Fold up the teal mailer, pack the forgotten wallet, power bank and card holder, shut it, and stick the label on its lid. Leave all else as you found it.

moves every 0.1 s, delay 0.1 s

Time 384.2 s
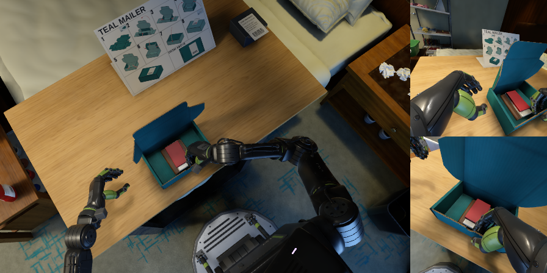C572 R489764307483593466438516577015t516530624i523559625m505560624r487558621l473560610e583746316 L433743288557570542553508415030t515475623i521430625m504429625r487430621l473428609e422713173

R519460504500500502500t499487500i499516501m500516501l500513500e507482514 L553500493485501508500t501486497i500508499m500505499
R531463514499500506500i499511501r500511500l500512500 L555502504486501508500t500501500i500499500m500500501
R541474524497500511500r500509500l500509499 L555503511486500509500i500497501m500499501e493509550
R546483529497499514500t500499500r500506500 L553505517486500509500e496509565
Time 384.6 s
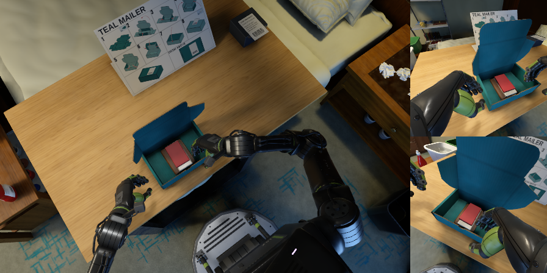C572 R499750311477591466437513577046t515516624i521577626m504576625r488573621l473577610e589741320 L455744285549584525552495415021t515469623i521434625m504432625r487430621l473428609e421710176

R546488532498499514500 L550507523487500508500t500504501e503509575
R542491537498500514500 L546512529488501507500e510509577
R534493542497500515500 L539513530490501506500e515506569
R522497548497500514500 L522508518
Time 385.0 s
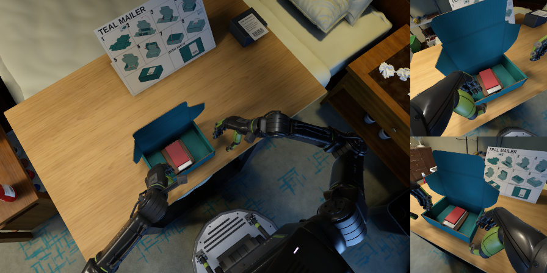C572 R516745326459583462435502576047t515516624i521577626m504577625r488578621l473581609e619736315 L475749295539592508552485416030t515476624i521431625m504431626r487430621l473428609e422714207

R511500553498500514500
R503502553499501514500
R497504552498501514500
R490505550498500514500 L500499499500500500500
